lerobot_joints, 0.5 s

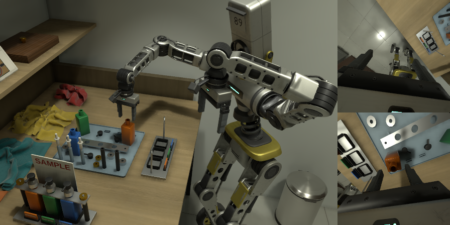R joints 105 47 -113 88 -79 79 -6, 496 -267 163, 0 0 -100, 70 -72 0, 60. L joints 154 44 -123 95 -46 103 -136, 370 235 443, 0 0 -100, 0 -100 0, 110. Torso joints 440. Base. Camera 820 892 977, -35 -76 -55, -92 40 4
{"right_j1.pos": 105.1, "right_j2.pos": 46.8, "right_j3.pos": -112.6, "right_j4.pos": 88.2, "right_j5.pos": -79.3, "right_j6.pos": 79.0, "right_j7.pos": -5.9, "right_grip.pos": 54, "left_j1.pos": 154.2, "left_j2.pos": 43.8, "left_j3.pos": -122.6, "left_j4.pos": 95.4, "left_j5.pos": -46.2, "left_j6.pos": 103.0, "left_j7.pos": -136.5, "left_grip.pos": 100, "t1.pos": 440.0, "forward.pos": 0.0, "left.pos": 0.0, "turn_left.pos": 0.0}

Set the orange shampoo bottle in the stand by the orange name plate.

{"right_j1.pos": 102.4, "right_j2.pos": 46.9, "right_j3.pos": -113.3, "right_j4.pos": 88.6, "right_j5.pos": -81.0, "right_j6.pos": 76.2, "right_j7.pos": -4.8, "right_grip.pos": 54, "left_j1.pos": 154.2, "left_j2.pos": 43.7, "left_j3.pos": -122.6, "left_j4.pos": 95.4, "left_j5.pos": -46.2, "left_j6.pos": 103.0, "left_j7.pos": -136.5, "left_grip.pos": 100, "t1.pos": 439.9, "forward.pos": 0.0, "left.pos": 0.0, "turn_left.pos": 0.0}
